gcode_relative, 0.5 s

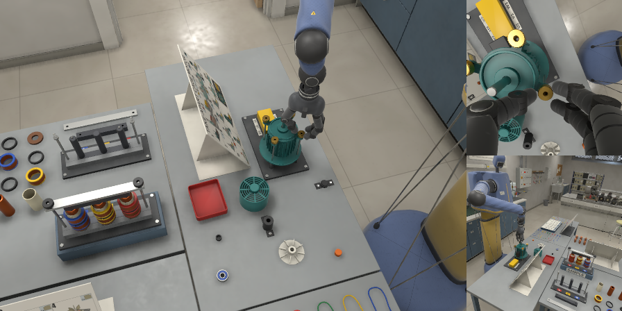R 584 -300 202, -1 1 -100, -87 50 1, 21, tips 0 -23 176, 15 21 178, -15 21 178. Base. Camera 1033 484 1357, -15 -54 -83, -96 27 0

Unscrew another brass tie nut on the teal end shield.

G91 G1 X-0.9 Y-0.5 Z-0.4 A-0.4 B0.3 C-51.7 S21.2
